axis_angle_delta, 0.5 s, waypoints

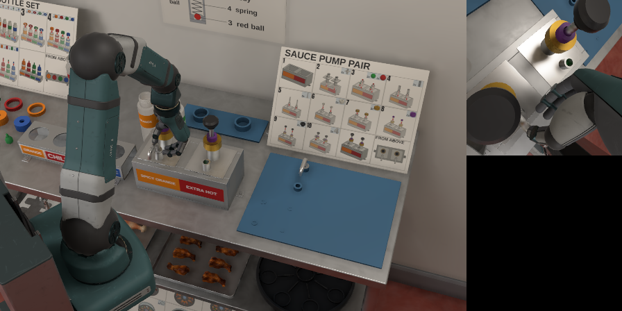R 384 274 174, -39 46 -80, 44 -67 -60, 23, tips 15 28 124, 21 66 125, 4 65 125. Base. Camera -166 -826 1350, 41 57 -71, 80 -61 -3

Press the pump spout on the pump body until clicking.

position: 0.4 0.0 -1.3; rotation: 0.68 -0.57 0.46 0.1; gripper: 1.4; thumb: 0.0 0.1 0.0; index: 0.0 0.0 0.0; middle: 0.0 0.0 0.0
base: 0.0 0.0 0.0
